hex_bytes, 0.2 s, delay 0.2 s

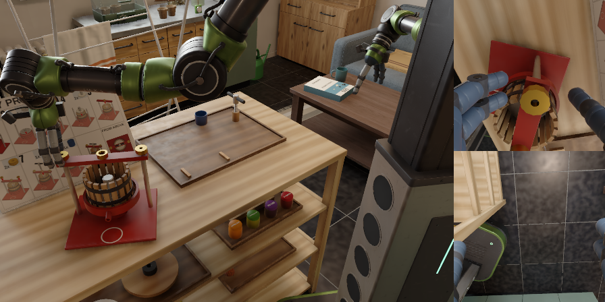R 515 565 1254, -3 100 5, 77 -1 64, 126, tips 0 -75 146, 12 74 147, -12 74 147. L -412 507 724, 1 100 -8, -26 8 96, 61, tips 0 49 146, 12 -29 147, -12 -29 147. Base. Camera 718, 0 56 83, 100 0 0

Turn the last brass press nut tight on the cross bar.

8008008008008008000008008008008008008008008008008008008007B57CE3CDA8480079880080080E80280080D802800800800
